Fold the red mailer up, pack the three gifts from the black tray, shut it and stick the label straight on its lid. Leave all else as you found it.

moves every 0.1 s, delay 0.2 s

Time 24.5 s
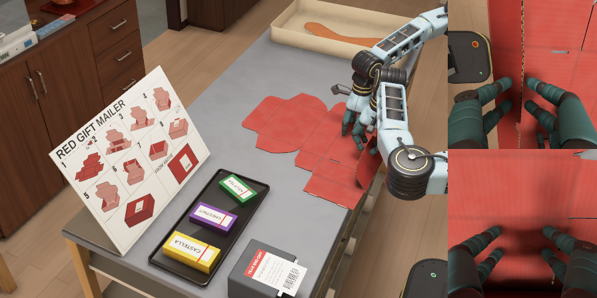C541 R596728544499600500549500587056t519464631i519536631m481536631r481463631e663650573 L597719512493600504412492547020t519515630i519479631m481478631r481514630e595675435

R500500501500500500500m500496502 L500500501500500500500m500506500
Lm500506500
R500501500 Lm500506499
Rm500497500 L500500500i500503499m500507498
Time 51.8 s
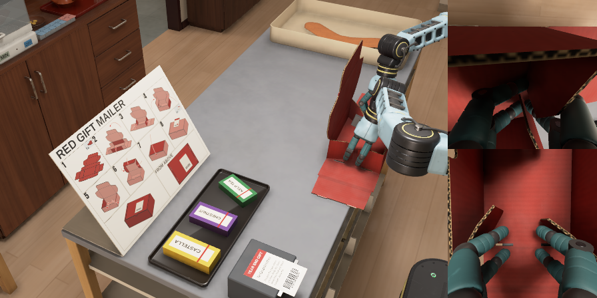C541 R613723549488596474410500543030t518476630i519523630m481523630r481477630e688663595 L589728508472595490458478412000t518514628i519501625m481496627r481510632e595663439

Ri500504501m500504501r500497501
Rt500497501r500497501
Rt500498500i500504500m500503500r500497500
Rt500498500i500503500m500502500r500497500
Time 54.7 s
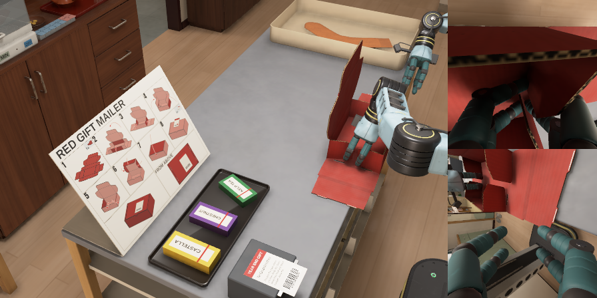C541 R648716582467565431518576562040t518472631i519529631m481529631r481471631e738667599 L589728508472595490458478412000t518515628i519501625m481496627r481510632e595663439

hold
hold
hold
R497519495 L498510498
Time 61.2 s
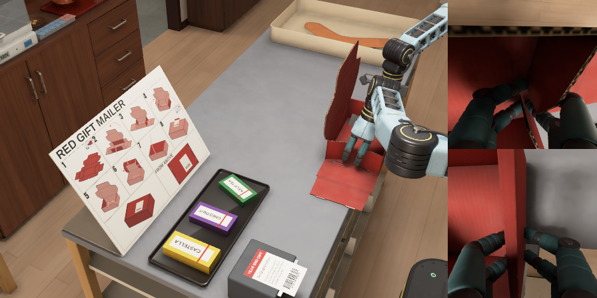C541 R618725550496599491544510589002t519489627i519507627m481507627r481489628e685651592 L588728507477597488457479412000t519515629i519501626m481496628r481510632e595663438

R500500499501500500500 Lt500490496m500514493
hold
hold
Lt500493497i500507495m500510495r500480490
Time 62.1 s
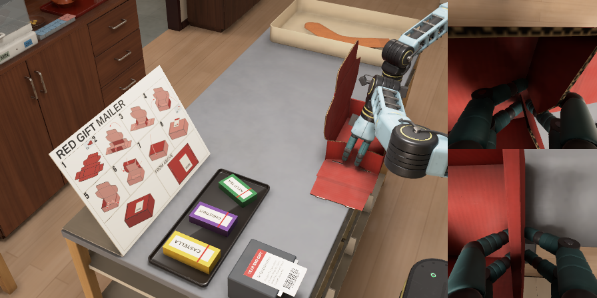C541 R618724550497600494544507590002t519489627i519508627m481508627r481489628e683650591 L588728508477597489457479412001t519517629i519500626m481495628r481513633e595663438

Lr500519498
Li500480504m500484502r500512499
Li500480504m500492501r500503499
Rm499468476r499536471 Lt500501501i500479505r500499500
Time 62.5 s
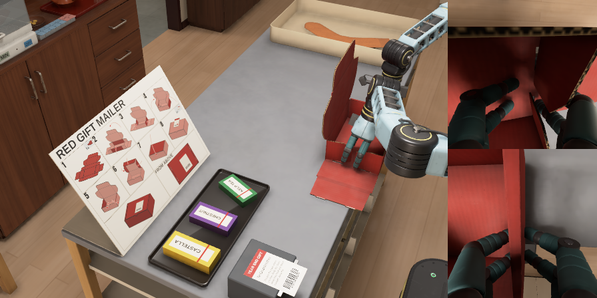C541 R618724550497600494544507590002t519489627i519508627m481508627r481489628e683650591 L588727508477597489456479412028t519531630i519487627m481477630r481528631e595663438

Lt500496501i500485504
Li500488503
Lt500499500i500490503m500501500r500498500
Lt500495499i500498502m500509499r500489498
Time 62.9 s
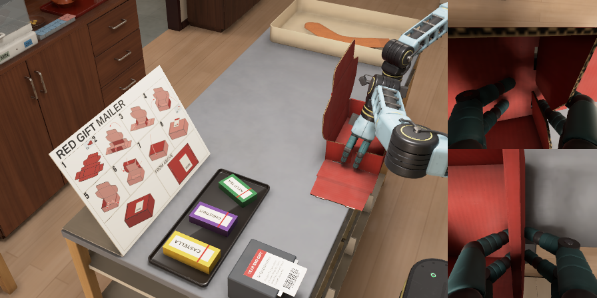C541 R618724550497600494544507590002t519489627i519508627m481508627r481489628e683650591 L588727507477597489456479412031t519530631i519483628m481473631r481529631e595663438

L500501499500499500500t500491498i500503500m500515497r500483496
L499496496502499496500t500492498i500500501m500510497r500488497
L499490492505499492500i500505501m500507499r500494499
L506486495508499488500t500500501i500498502m500496501r500504501
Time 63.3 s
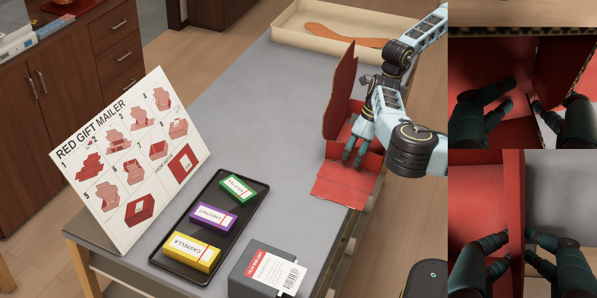C541 R618724550497600494544507590002t519489627i519508627m481508627r481489628e683650591 L588727507478597489456480412022t519523630i519485628m481483629r481517629e595663438

L515485500510499485500t500502501i500492502m500493502r500507502
L523488508510499484500t500501501i500496501m500499501r500502501
L527492513510500485500i500503501m500501501r500500501
L528495516507500489500i500505500m500502500e500503503
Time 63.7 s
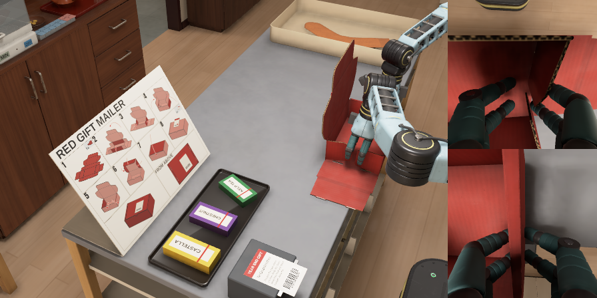C541 R618724550497600494544507590002t519489627i519508627m481508627r481489628e684650591 L590723507491600497456493411026t519524630i519482630m481480630r481520630e594663433

L527498516e501501510
L524499514t500503501i500488501m500490501r500508501e501500513
L519500511t500504501i500487501e501501512
L512499507t500504501e501501508
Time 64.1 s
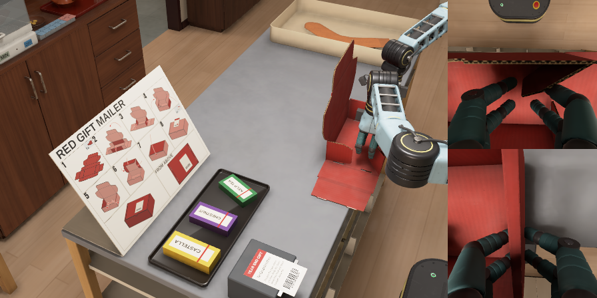C541 R617724550497600494544507590002t519489627i519508627m481508627r481489628e683650591 L599722512502600504456504411023t519525631i519485630m481482630r481520630e594664433

Lt500502500i500494500e500501505
L503500501t500501499r500502500
Lt500500499
Lt500499499
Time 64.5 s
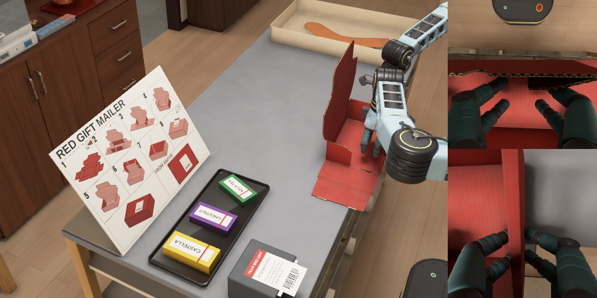C541 R618724550497600494544507590002t519489627i519508627m481508627r481489628e683650591 L603722514502600504456505411041t518530632i519473631m481473631r481527631e594664436

hold
Rt500521488i499469477m499468477r499536470 Lt500498500
hold
L502499499t500498500
L503498499
Lt500498500
hold
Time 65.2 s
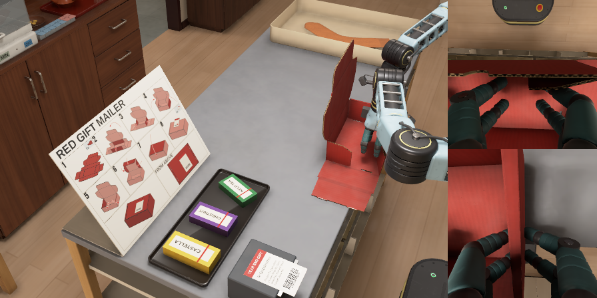C541 R618724550497600494544507590002t519489627i519508627m481508627r481490628e683649591 L603722514502600504456505411041t518529631i519472631m481472631r481528631e594665436

hold
Rt500519490i499471480m499470479r499534474 L500482498t501499500
Rt500509496i500486493m499485493r500517491 L499466496
Rt500499500i500501500m500501500r500499500 L496456489503500499500
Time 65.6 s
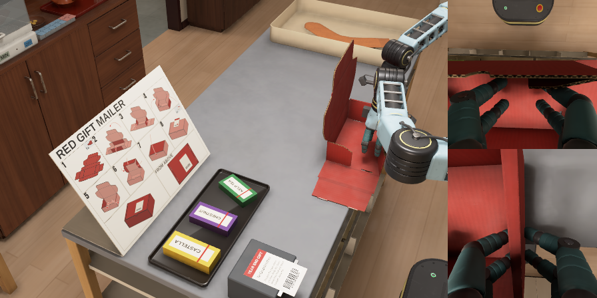C541 R618724550497600494544507590003t519489627i519508627m481508628r481490628e683649591 L603722514502600504456505411040t518528631i519472631m481472631r481528631e594664436

R500501500t500497500i500502500m500502500r500497500 L492458479506500497500
R498502498503500499500t500496500i500504500m500504500r500496500 L483469460512500494500
R494504496506500497500t500489502i500514502m500514502r500489502 L475480442517500491500
R491505494509500495500t500485503i500517503m500519502r500485502 L469489429522500488500t499501500
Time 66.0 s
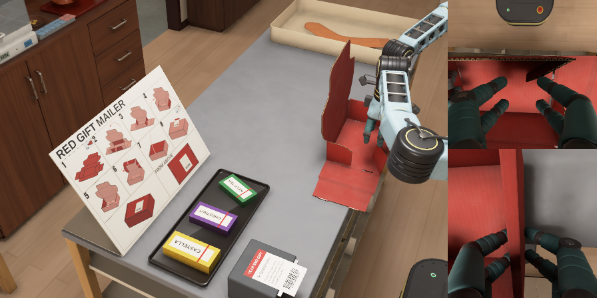C541 R617725550497600494544507590008t519486628i519510628m481510628r481487628e683649591 L602709511504600509456509411039t519527631i519472631m481472631r481528631e594660432

R489505493511500495500t500490502m500514502r500488502 L468494422524500487500
R489505494511500495500t500496501 L470499420525500487500
R491505496510500496500t500499501i500504501 L474505420526500487500
R494506497507500497500m500501501 L479512420527499486500
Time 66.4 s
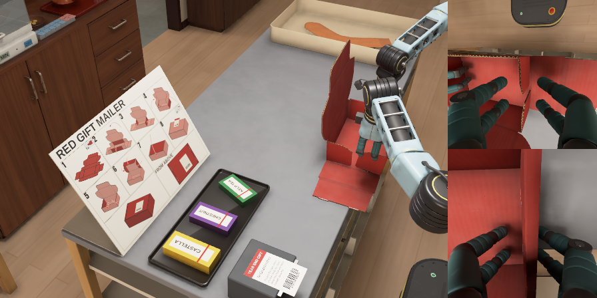C541 R614727549503600505544495590037t519473630i519526630m481527630r481473630e675649585 L591705487518592535459539418040t518528631i519472631m481472631r481528631e603665395

R497507499 L482519421528499486500
R500509500 L484533430526499487500
R500511501r500499501 L485543443523499489500
Rt500497501r500498501 L488537463516499493500
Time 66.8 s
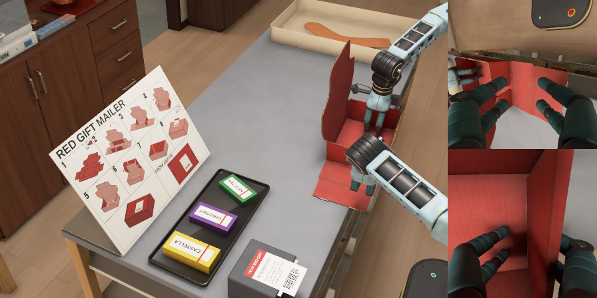C541 R613727548505599511544488589037t518474630i519528631m481528631r481474630e671649582 L586710462531573561468568434040t518528631i519472631m481472631r481528631e621666374

Rt500496501r500497502
Rt500494502r500496502
Rr500495503
Rt500493502r500494503
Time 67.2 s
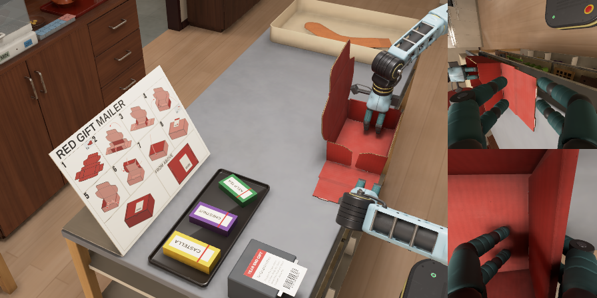C541 R612727548504599510543489589036t518476630i519528631m481529631r481475630e671649582 L583719453535562571473579445040t518528631i519472631m481472631r481528631e624667371

Rt500492502
Rr500493503
Rt501491502
Rt501490502r500492503 L499500502
L498500503
Rt500490502r500492503
